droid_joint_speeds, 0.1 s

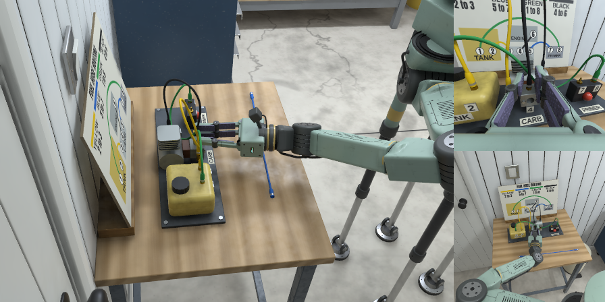R joints -59 106 114 138 25 -51 56, 753 -138 84, 87 -49 -7, -49 -87 2, 20. Torso joints 590. Base. Camera 1091 602 845, -34 -62 -70, -90 44 5

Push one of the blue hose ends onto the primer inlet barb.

[-0.13, 0.04, -0.04, 0.15, -0.04, 0.01, -0.04, 0.83, 0.000, 0.000, 0.000, 0.00]
